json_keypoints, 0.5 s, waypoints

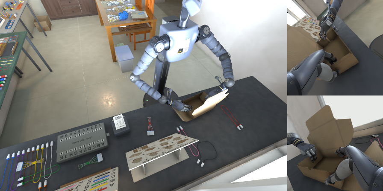R 460 -103 70, 8 91 -42, 96 5 28, 92, tips 15 -9 124, 21 97 126, 5 99 126, -8 97 121, -28 93 108. L 495 118 50, 1 -4 -100, -2 100 -4, 16, tips 16 -35 122, 24 -65 125, 6 -65 124, -10 -42 60, -21 -40 55. Base. Camera 848 -732 1012, -54 28 -80, 44 90 2
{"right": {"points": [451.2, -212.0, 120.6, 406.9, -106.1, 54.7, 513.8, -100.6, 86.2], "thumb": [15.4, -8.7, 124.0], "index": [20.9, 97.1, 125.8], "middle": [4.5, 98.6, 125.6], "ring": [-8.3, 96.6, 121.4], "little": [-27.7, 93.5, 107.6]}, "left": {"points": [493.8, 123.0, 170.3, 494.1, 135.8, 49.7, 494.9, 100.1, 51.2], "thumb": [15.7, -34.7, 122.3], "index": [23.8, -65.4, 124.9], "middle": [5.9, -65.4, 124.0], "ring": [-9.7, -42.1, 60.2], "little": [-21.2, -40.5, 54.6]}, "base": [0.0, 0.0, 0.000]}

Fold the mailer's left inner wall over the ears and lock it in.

{"right": {"points": [452.8, -212.2, 115.1, 405.3, -106.3, 49.6, 517.1, -100.9, 80.1], "thumb": [15.4, -10.4, 123.9], "index": [20.9, 104.1, 124.8], "middle": [4.3, 104.4, 125.5], "ring": [-13.3, 109.5, 120.8], "little": [-28.0, 103.7, 102.4]}, "left": {"points": [495.0, 125.2, 159.7, 493.6, 132.4, 39.5, 494.2, 112.4, 39.9], "thumb": [17.5, -49.0, 117.3], "index": [21.8, -54.7, 121.9], "middle": [5.8, -58.3, 121.9], "ring": [-9.7, -42.1, 59.2], "little": [-21.2, -40.6, 53.2]}}
